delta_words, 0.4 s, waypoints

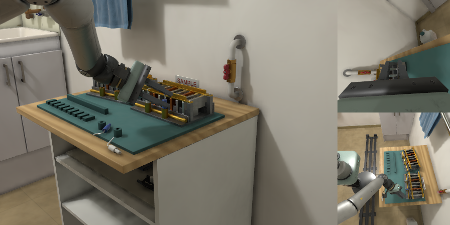R -15 300 954, 88 48 4, -41 79 -46, 22. Base. Camera 400, -1 34 94, 100 2 0

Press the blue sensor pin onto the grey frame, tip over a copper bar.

R left 89 down 20 near 7 tipaway 13 ccw 14 tipleft 22 B500500500
